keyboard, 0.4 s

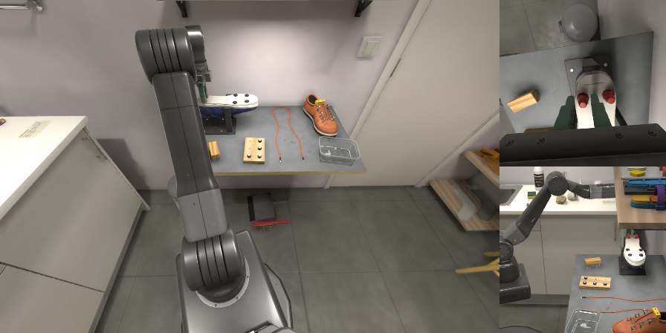R -201 436 788, 0 100 0, 5 0 100, 25. Camera 608, 0 75 66, 100 0 0

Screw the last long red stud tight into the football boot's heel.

> q46
